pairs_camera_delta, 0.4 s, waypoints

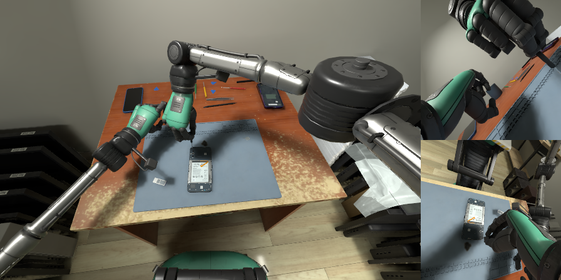R -59 -16 531, 14 50 86, -39 82 -41, 0, tips 16 37 124, 21 50 122, 4 48 119, -9 33 67, -19 34 62. L -159 -81 606, 24 -20 95, -37 89 28, 10, tips 17 -29 107, 18 -65 108, 7 -44 74, -10 -41 65, -21 -40 59. Base. Head 0 44. Camera 1259, 0 -60 -80

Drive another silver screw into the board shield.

R: position x=+0 y=+0 z=-1 rotation rx=+0.0 ry=+1.0 rz=+1.3 thumb thumb_x=+0 thumb_y=+7 thumb_z=-2 index index_x=+0 index_y=-3 index_z=-1 middle middle_x=+1 middle_y=-2 middle_z=-1 ring ring_x=+0 ring_y=-1 ring_z=+1 little little_x=+0 little_y=+0 little_z=+0 | L: rotation rx=-0.1 ry=+0.0 rz=+0.0 grip=-1 index index_x=+0 index_y=+0 index_z=+0 middle middle_x=+0 middle_y=+0 middle_z=+0 ring ring_x=+0 ring_y=+0 ring_z=+0 little little_x=+0 little_y=+0 little_z=+0 | base forward=+0 left=+0 turn_left=+0.0 | head pan=+0.1 tilt=+0.0
